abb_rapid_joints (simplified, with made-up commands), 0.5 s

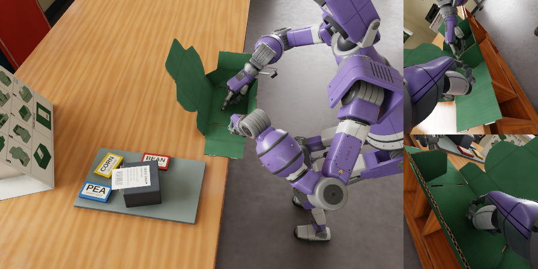R joints 83 37 -59 128 36 -79 40, 472 -19 754, 5 4 -100, 83 56 7, 0, tips 33 78 95, 29 110 121, 5 40 64, -10 37 59. L joints 53 54 -6 123 84 -81 -47, 455 212 791, 24 0 -97, -17 98 -4, 0, tips 33 -78 95, 29 -110 121, 5 -40 64, -10 -38 59. Torso joints 256. Base. Camera 467 1089 1737, 8 -68 -73, -99 -14 2
T_ROB_R: MoveAbsJ [83.0,36.9,-59.2,128.2,36.5,-79.3,40.4], v10, fine, tool0;
T_ROB_R: g_MoveTo 0.0;
T_ROB_R: Set_thumb [32.7,78.1,94.8];
T_ROB_R: Set_index [28.7,109.9,121.5];
T_ROB_R: Set_middle [5.3,39.9,64.4];
T_ROB_R: Set_ring [-10.4,37.3,59.2];
T_ROB_L: MoveAbsJ [53.1,53.6,-6.2,123.4,84.3,-81.3,-46.6], v10, fine, tool0;
T_ROB_L: g_MoveTo 0.0;
T_ROB_L: Set_thumb [32.9,-77.6,94.6];
T_ROB_L: Set_index [29.1,-109.5,121.1];
T_ROB_L: Set_middle [5.5,-40.4,63.7];
T_ROB_L: Set_ring [-10.2,-37.8,58.8];
Set_torso [255.9];
Set_base [0.0,0.0,0.0];

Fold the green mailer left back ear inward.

T_ROB_R: MoveAbsJ [83.5,36.0,-60.4,126.4,38.1,-81.4,39.6], v20, fine, tool0;
T_ROB_R: Set_thumb [32.3,77.9,95.1];
T_ROB_R: Set_index [26.0,85.1,126.3];
T_ROB_R: Set_middle [5.4,39.9,64.3];
T_ROB_R: Set_ring [-10.4,37.5,59.7];
T_ROB_L: MoveAbsJ [62.8,51.0,-9.0,99.0,93.1,-86.7,-52.4], v200, fine, tool0;
T_ROB_L: Set_thumb [32.9,-77.8,94.5];
T_ROB_L: Set_index [29.2,-109.6,121.5];
T_ROB_L: Set_middle [5.4,-40.4,63.6];
T_ROB_L: Set_ring [-10.2,-37.8,58.7];
